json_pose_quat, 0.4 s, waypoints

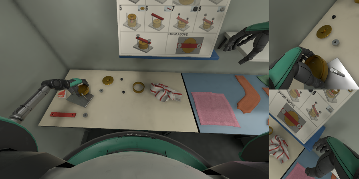R 420 -378 1193, 0 1 -100, 98 18 0, 65, tips 15 7 124, 21 86 126, 4 86 125, -13 87 122, -28 89 109. L 458 403 833, 0 1 -100, -95 32 0, 87, tips 16 2 125, 21 -98 126, 4 -101 125, -13 -98 122, -28 -97 106. Base. Head 2 55. Camera 80 3 1431, 55 2 -83, 4 -100 0
{"right": {"position": [0.420, -0.378, 1.193], "rotation": [0.003, -0.642, -0.767, -0.004], "gripper": 0.065, "thumb": [0.015, 0.007, 0.124], "index": [0.021, 0.086, 0.126], "middle": [0.004, 0.086, 0.125], "ring": [-0.013, 0.087, 0.122], "little": [-0.028, 0.089, 0.109]}, "left": {"position": [0.458, 0.403, 0.833], "rotation": [0.002, -0.584, 0.812, 0.003], "gripper": 0.087, "thumb": [0.016, 0.002, 0.125], "index": [0.021, -0.098, 0.126], "middle": [0.004, -0.101, 0.125], "ring": [-0.013, -0.098, 0.122], "little": [-0.028, -0.097, 0.106]}, "base": [0.000, 0.000, 0.000], "head": [0.038, 0.968]}

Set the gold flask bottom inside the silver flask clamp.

{"right": {"position": [0.419, -0.378, 1.193], "rotation": [0.002, -0.642, -0.767, -0.004], "thumb": [0.015, 0.006, 0.124], "little": [-0.028, 0.089, 0.110]}, "left": {"position": [0.413, 0.417, 0.830], "rotation": [0.003, -0.487, 0.873, 0.001], "gripper": 0.072, "thumb": [0.014, -0.039, 0.124], "index": [0.020, -0.076, 0.128], "middle": [0.004, -0.088, 0.126], "ring": [-0.013, -0.090, 0.123]}}
